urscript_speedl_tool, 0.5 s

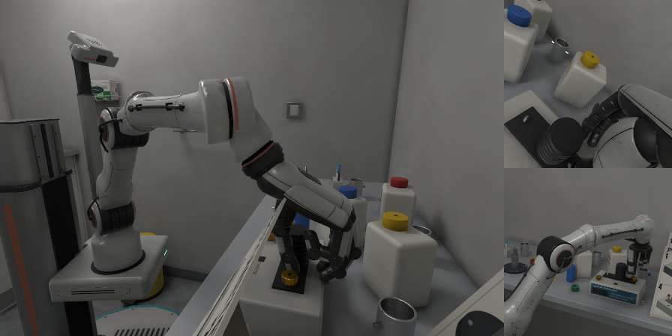R 97 265 397, 0 100 1, 100 0 -5, 28, tips 29 40 177, 33 90 178, 9 89 178, -14 57 93, -31 55 84. Base. Camera 1224, 0 23 97, 100 0 0

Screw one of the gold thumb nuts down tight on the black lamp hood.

speedl(in_tool([-0.057, -0.010, 0.000, 0.00, 0.00, 0.00]), a=5)
rq_move(213)
set_thumb([-0.009, -0.004, 0.001])
set_index([0.000, 0.000, 0.000])
set_middle([0.000, 0.000, 0.000])
set_ring([0.000, 0.000, 0.000])
set_little([0.000, 0.000, 0.000])
set_base([0.001, 0.000, -0.001])
